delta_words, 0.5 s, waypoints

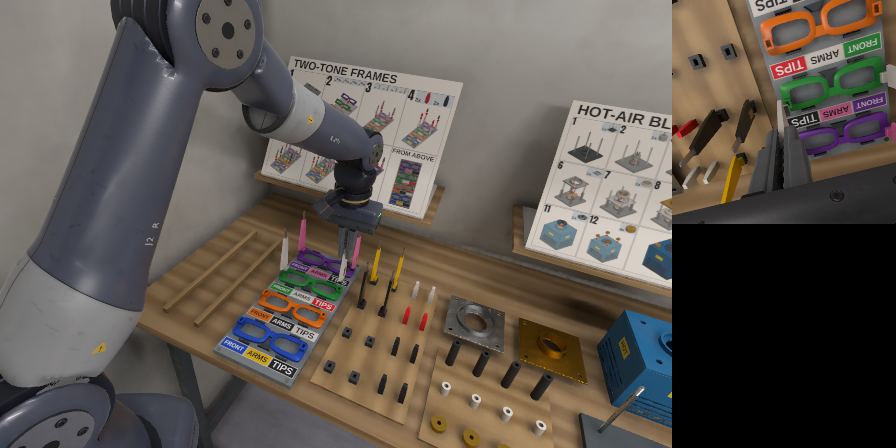R 54 439 564, 0 100 0, -92 0 40, 4. Camera 568, 4 55 83, 100 -8 0

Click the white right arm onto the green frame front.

R down 18 away 4 tipaway 0 close 4
